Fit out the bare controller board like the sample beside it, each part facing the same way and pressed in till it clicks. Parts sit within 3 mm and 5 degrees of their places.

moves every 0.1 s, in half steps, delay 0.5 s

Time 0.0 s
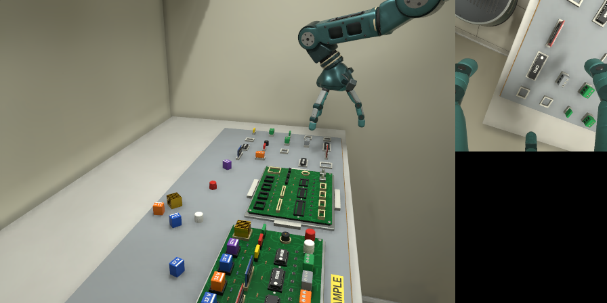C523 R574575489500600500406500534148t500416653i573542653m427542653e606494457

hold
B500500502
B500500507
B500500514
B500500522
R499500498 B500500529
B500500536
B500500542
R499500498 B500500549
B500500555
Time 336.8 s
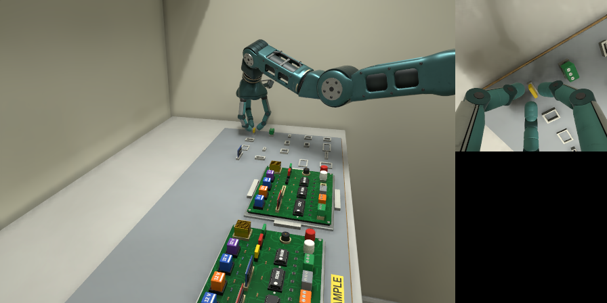C523 R519589516507600498524497403022t500481652i517510653m484509652e567544456

Rt500504500i496497500m504498500
hold
Rt500504501i495497500m504498500
Rt500504501i495497500m504498500
Rt500504500i495497500m504498500
Rt500506500i497498500m504497500
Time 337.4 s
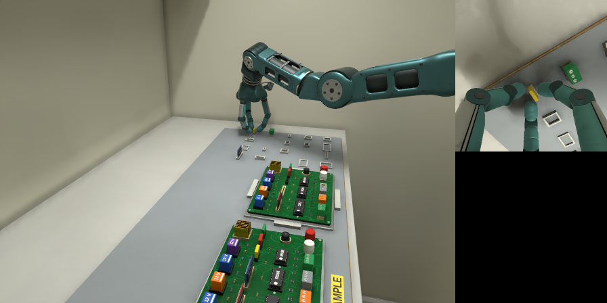C523 R519590516507600498524497403018t500483652i515509653m485509652e567544456

Rt500503498i496498497m503498498
Rt500506496i491495494m507496495
Rt500509494i486492490m511494492
Ri486492491
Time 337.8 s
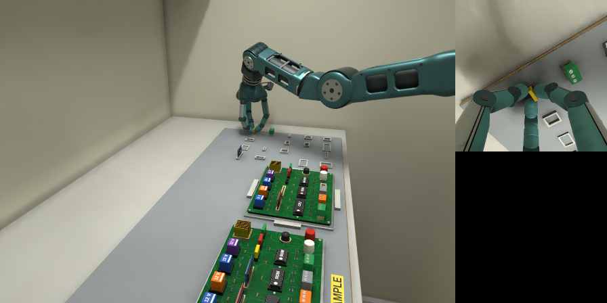C523 R519590516507600498524497403010t500487653i511506653m488507653e567544456

Ri486492492m509495495
hold
hold
R500498500
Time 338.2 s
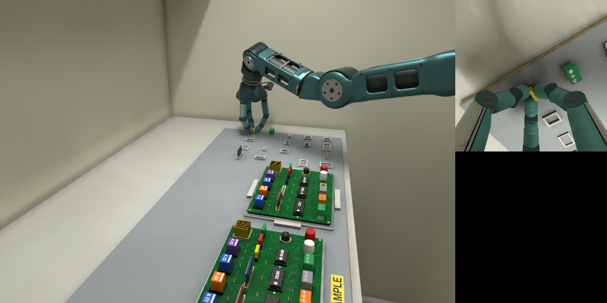C523 R519590516507600498524497403004t500491651i511506653m492504650e567544456

R500490500e500490500
R500478500e500478500
R500464500e500466500
R500456500e500460500
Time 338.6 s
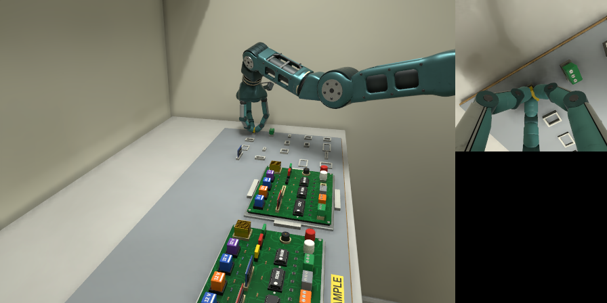C523 R519590516507600498524497403003t500492650i511506653m493504650e567544456

R500450500e500456500
R500450500e500456500
R500458500e500458500
R500460500e500460500
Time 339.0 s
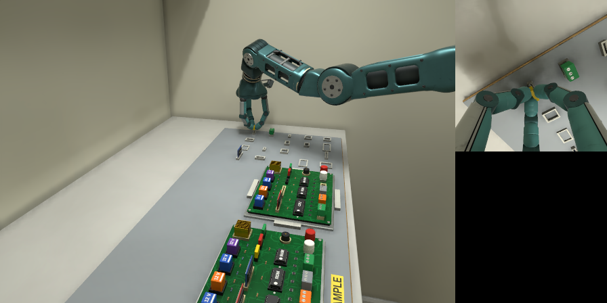C523 R519586516507600498524497403003t500492650i511506653m493504650e567540456

R500466500e502464499
R500464500e502464499
R502466499i489494494m507496496e502464499
R500460500i490494494e502458499
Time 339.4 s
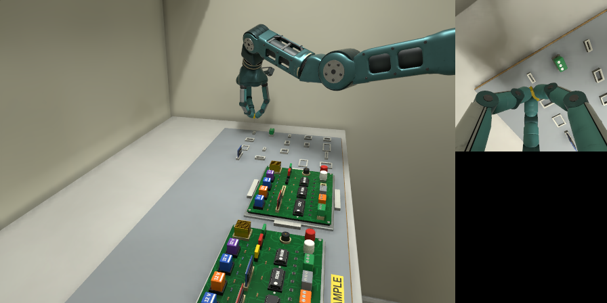C523 R519576516506600498524497403003t500492650i511506653m493504650e567531456

R500456500e500456500
R500456500e500458500
R500516500m508495495e502504499
R500534500e500532500
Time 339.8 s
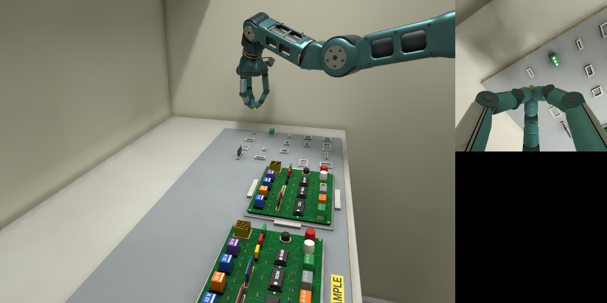C523 R519568516506600498524497403000t500493650i507504651m493504650e567524456

hold
hold
hold
Rt500503499i494496496m505497497
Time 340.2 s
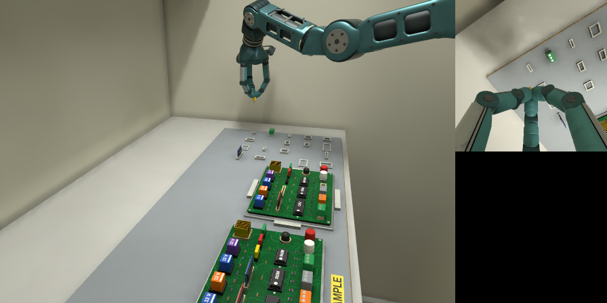C523 R519562516506600499524497403000t500493650i507504651m493504650e567517456

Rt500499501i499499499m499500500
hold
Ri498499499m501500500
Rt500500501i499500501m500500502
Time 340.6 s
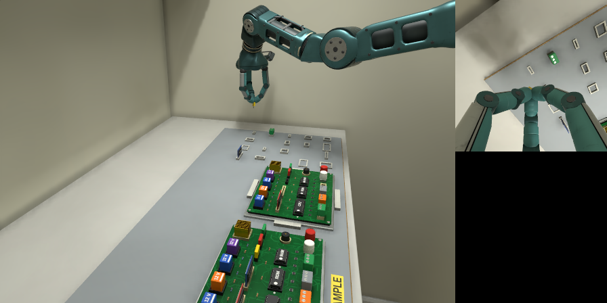C523 R519566516506600498524497403000t500493650i507504651m493504650e567521456

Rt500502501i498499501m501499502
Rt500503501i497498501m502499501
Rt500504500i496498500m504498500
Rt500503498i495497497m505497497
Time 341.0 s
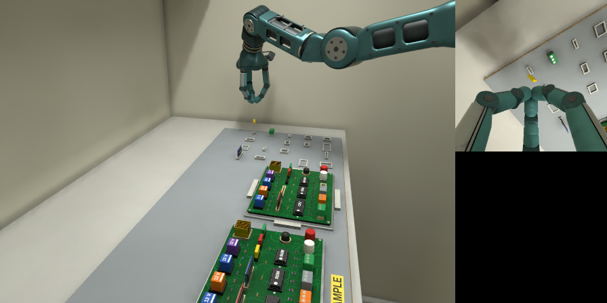C523 R519566516507600498524497403001t500491651i508504651m492505651e567521456

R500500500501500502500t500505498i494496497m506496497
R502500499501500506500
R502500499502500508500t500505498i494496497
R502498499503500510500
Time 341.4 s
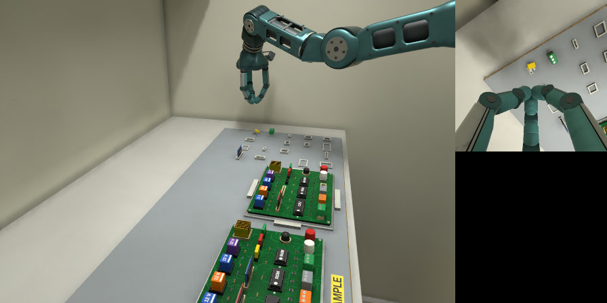C523 R519566516507600498524497403000t500492653i507504654m492504653e567521456

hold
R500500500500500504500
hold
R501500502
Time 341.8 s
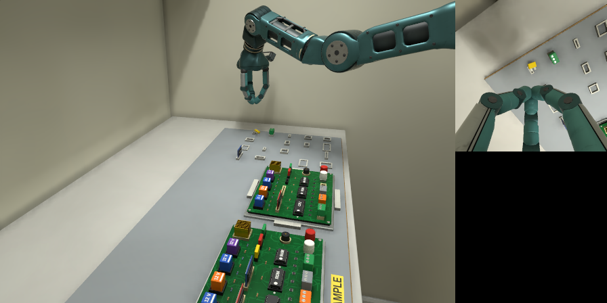C523 R519566516503600499524498403000t500492653i507504653m493504653e568525456

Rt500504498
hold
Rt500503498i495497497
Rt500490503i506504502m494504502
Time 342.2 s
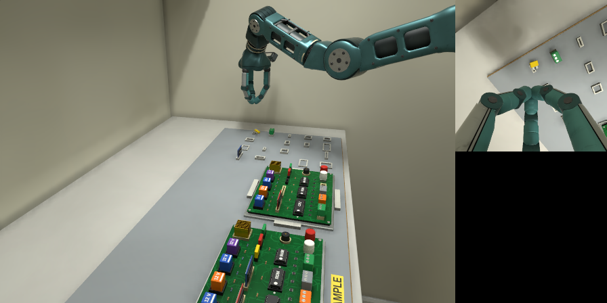C523 R519566516500600500524500403000t500493653i507504653m493504653e570527456

Rt500467507i527516507m472516507
Rt500446506i550529504m451529504
Rt500438498i557533498m444532499
Rt500463496m459524495
Rt500477494i525514493m475514493
Rt500489496
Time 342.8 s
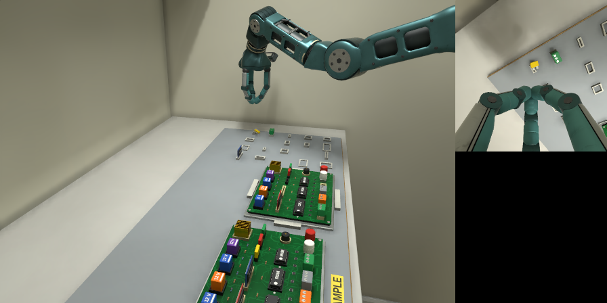C523 R519566516500600500524500403005t500488654i509505654m491505654e570527456

hold
Rt500495498
R500502500t500506499i498499499m502499499
R500506500500502500500t500516500i493496500m507496500
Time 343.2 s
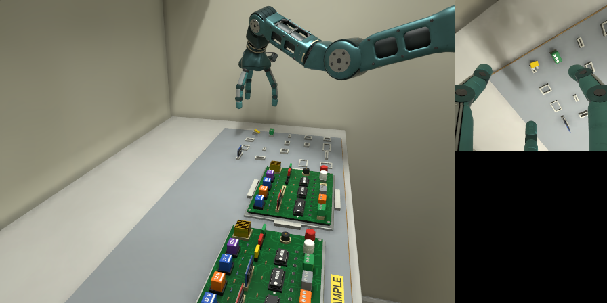C523 R519566516500600500524500403134t500426656i566538656m434538656e570527456

R502512499499506503500t500513500i490494500m510494500
R502514499501512506500t500508500i490494500m510494500
R503514501501516509500t500504500i491495500m510494500
R503512501501516509500i491495500m510494500
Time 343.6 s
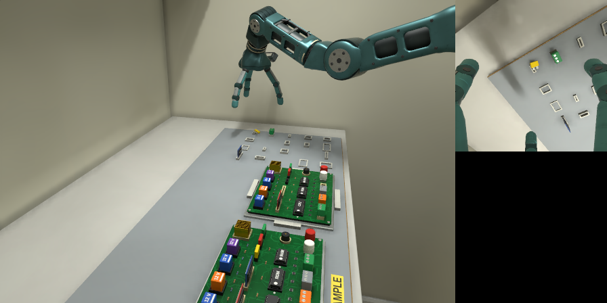C523 R519566516500600500524500403148t500416653i573542653m428542653e570527456

R504508500500516512500t500504500i491495500m510494500
R504508500500518512500t500505500i491495500m510494500
R504508500500518512500t500507500i491495500m510494500
R503506501499518510500t500508500i491495500m510494500
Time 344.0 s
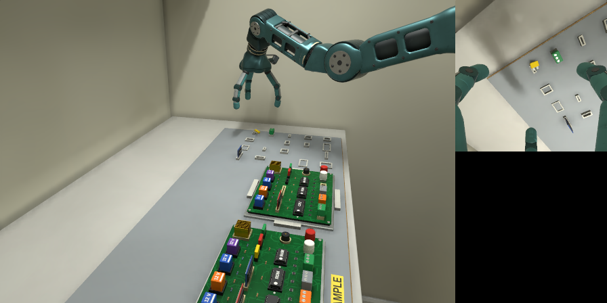C523 R519568516497600501519501402124t500431653i561535653m439535653e571530455

R503508501499518510500t500508500i491495500m510494499
R503506501499518510500t500508499i490494498m510494494
R503506498499518510500t500508499i490494493m510494489
R504506500497518511500t500508500i490494489m511494486
